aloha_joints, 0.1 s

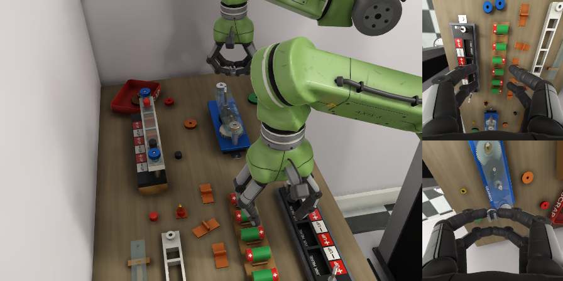R joints 16 -12 22 102 122 145 123, 396 -289 125, 0 -1 -100, 96 -29 0, 12, tips 18 -14 131, 18 14 130, -18 5 131, -18 -6 131. L joints -5 -22 50 82 125 142 -50, 426 165 150, 0 0 -100, 100 0 0, 55, tips 18 36 146, 18 -36 146, -18 -36 147, -18 36 146. Torso joints 834. Base. Camera 587 585 683, -11 -74 -66, -98 17 -3
[-0.096, -0.388, 0.879, 1.424, 2.176, 2.473, -0.870, 0.44, 0.018, 0.036, 0.146, 0.018, -0.036, 0.146, -0.018, -0.036, 0.147, -0.018, 0.036, 0.146, 0.276, -0.213, 0.390, 1.773, 2.125, 2.532, 2.146, 0.10, 0.018, -0.014, 0.131, 0.018, 0.014, 0.130, -0.018, 0.005, 0.131, -0.018, -0.006, 0.131, 0.834, 0.000, 0.000, 0.000]

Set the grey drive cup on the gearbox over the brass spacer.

[-0.095, -0.388, 0.879, 1.424, 2.177, 2.472, -0.871, 0.44, 0.018, 0.035, 0.146, 0.018, -0.036, 0.147, -0.018, -0.036, 0.147, -0.018, 0.036, 0.147, 0.095, -0.193, 0.387, 1.797, 2.054, 2.629, 2.382, 0.00, 0.018, -0.005, 0.126, 0.018, 0.001, 0.124, -0.018, -0.008, 0.123, -0.018, 0.007, 0.122, 0.834, 0.000, 0.000, 0.000]
